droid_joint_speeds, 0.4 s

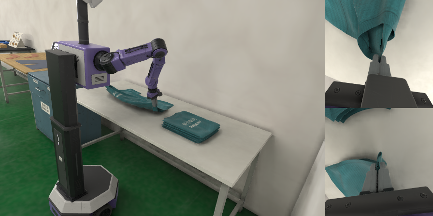R joints 128 45 17 121 -100 -40 -4, 458 -276 101, 28 0 -96, -96 0 -28, 7. L joints 56 84 101 116 -95 -68 -34, 459 384 104, 28 0 -96, -96 0 -28, 4. Torso joints 830. Base. Camera -669 -1258 696, 72 58 -38, 65 -75 9

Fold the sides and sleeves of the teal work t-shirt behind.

[-0.19, -0.03, -0.04, 0.03, 0.05, 0.02, -0.02, 0.92, -0.08, 0.03, -0.16, 0.03, 0.03, -0.03, 0.01, 0.96, 0.001, 0.000, 0.000, 0.000]
